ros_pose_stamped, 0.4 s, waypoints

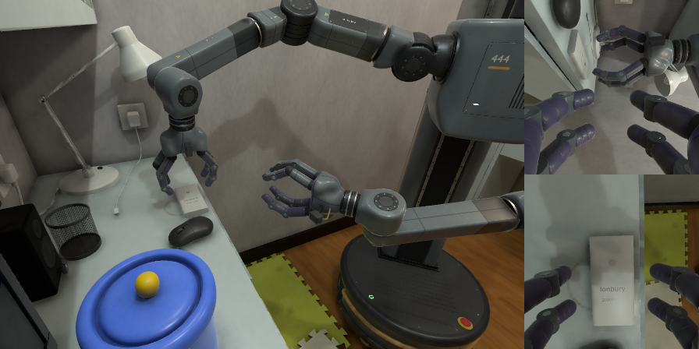R 454 -776 833, -14 -15 -98, -70 71 0, 86, tips 22 -53 176, 22 52 176, -22 52 176, -22 -52 176. L 438 -533 864, -14 -99 -2, 0 -2 100, 38, tips 22 29 176, 22 -28 176, -22 -28 176, -22 28 176. Camera 1003 -376 1218, -83 -27 -49, -32 95 2
right_pose: {position: {x: 0.4545, y: -0.7759, z: 0.8331}, orientation: {x: 0.379, y: -0.920, z: 0.041, w: 0.095}}
right_gripper: {position: 0.0855}
right_thumb: {thumb_x: 0.0221, thumb_y: -0.0527, thumb_z: 0.1761}
right_index: {index_x: 0.0221, index_y: 0.0520, index_z: 0.1760}
right_middle: {middle_x: -0.0221, middle_y: 0.0520, middle_z: 0.1760}
right_ring: {ring_x: -0.0221, ring_y: -0.0522, ring_z: 0.1761}
left_pose: {position: {x: 0.4383, y: -0.5325, z: 0.8644}, orientation: {x: 0.714, y: -0.050, z: -0.050, w: 0.697}}
left_gripper: {position: 0.0378}
left_thumb: {thumb_x: 0.0221, thumb_y: 0.0289, thumb_z: 0.1762}
left_index: {index_x: 0.0221, index_y: -0.0281, index_z: 0.1761}
left_middle: {middle_x: -0.0221, middle_y: -0.0281, middle_z: 0.1761}
left_ring: {ring_x: -0.0221, ring_y: 0.0284, ring_z: 0.1761}

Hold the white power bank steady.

right_pose: {position: {x: 0.4537, y: -0.7746, z: 0.7809}, orientation: {x: 0.384, y: -0.923, z: 0.001, w: 0.000}}
right_gripper: {position: 0.0836}
right_thumb: {thumb_x: 0.0221, thumb_y: -0.0517, thumb_z: 0.1761}
right_index: {index_x: 0.0221, index_y: 0.0510, index_z: 0.1760}
right_middle: {middle_x: -0.0221, middle_y: 0.0510, middle_z: 0.1761}
right_ring: {ring_x: -0.0221, ring_y: -0.0512, ring_z: 0.1761}
left_pose: {position: {x: 0.4382, y: -0.5332, z: 0.8643}, orientation: {x: 0.714, y: -0.050, z: -0.049, w: 0.696}}
left_gripper: {position: 0.0382}
left_thumb: {thumb_x: 0.0221, thumb_y: 0.0293, thumb_z: 0.1758}
left_index: {index_x: 0.0221, index_y: -0.0285, index_z: 0.1762}
left_middle: {middle_x: -0.0221, middle_y: -0.0285, middle_z: 0.1762}
left_ring: {ring_x: -0.0221, ring_y: 0.0288, ring_z: 0.1761}
